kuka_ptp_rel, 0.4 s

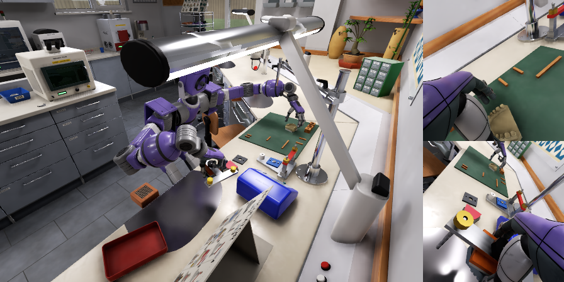R joints 110 67 -48 99 110 -89 -37, 486 -276 133, 4 -3 -100, 32 95 -1, 59, tips 15 10 124, 25 83 126, 6 86 126, -10 43 56. L joints 112 77 -66 72 107 -70 -19, 543 470 60, -6 -20 -98, -97 26 1, 79, tips 15 0 124, 24 -94 126, 6 -94 125, -10 -40 66. Torso joints 313. Base. Camera 889 -763 690, -54 64 -54, 78 63 -2

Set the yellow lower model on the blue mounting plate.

R: GRIP(44.3)
R: SET_thumb({thumb_x 0.3, thumb_y 0.1, thumb_z -1.0})
R: SET_middle({middle_x -0.9, middle_y -0.7, middle_z -0.8})
L: PTP_REL {A1 -3.30, A2 0.36, A3 -0.48, A4 0.53, A5 1.11, A6 3.49, A7 -1.30}
L: GRIP(66.7)
L: SET_thumb({thumb_x 0.2, thumb_y -4.4, thumb_z 0.0})
L: SET_index({index_x 0.0, index_y 3.7, index_z 0.0})
L: SET_middle({middle_x 0.0, middle_y 3.5, middle_z 0.0})
